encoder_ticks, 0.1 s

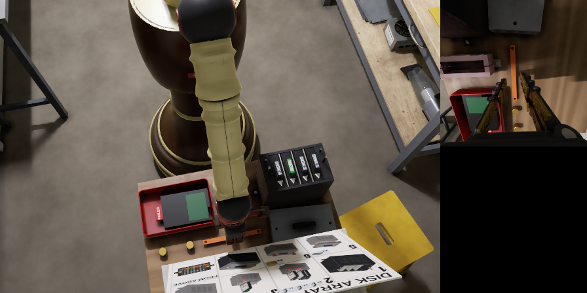R joints -3 50 33 63 0 34 90, 695 33 70, -1 0 -100, 100 5 -1, 34. Torso joints 363. Base. Camera 978 -26 1260, -42 5 -90, 15 99 -2
2017,2617,2424,2770,2051,2430,3070,34,363,0,0,2048

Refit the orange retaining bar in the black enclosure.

2017,2641,2422,2755,2050,2425,3071,28,363,0,0,2048
